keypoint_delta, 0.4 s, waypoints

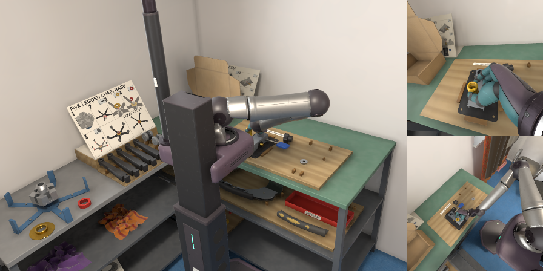R 146 931 1664, -48 71 51, 73 0 68, 11, tips 16 28 124, 15 65 125, 6 45 62, -10 42 56, -22 42 51. Base. Camera 1853, -5 49 87, 100 9 0

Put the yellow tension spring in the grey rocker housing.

R500532500508499508491499492t503521493i504480493r500500501l501500500 B500500500
